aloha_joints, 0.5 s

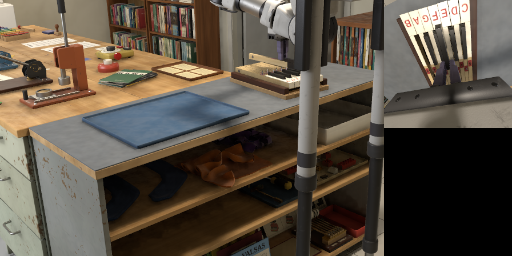R joints -7 105 100 92 75 80 -77, 670 -337 127, -1 0 -100, 10 100 0, 10. Torso joints 640. Camera -723 1136 573, 76 -56 -34, -61 -79 -5
[-0.130, 1.826, 1.744, 1.613, 1.310, 1.397, -1.340, 0.09, 0.640]

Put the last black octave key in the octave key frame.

[0.067, 1.784, 1.773, 1.413, 1.321, 1.408, -1.339, 0.00, 0.640]
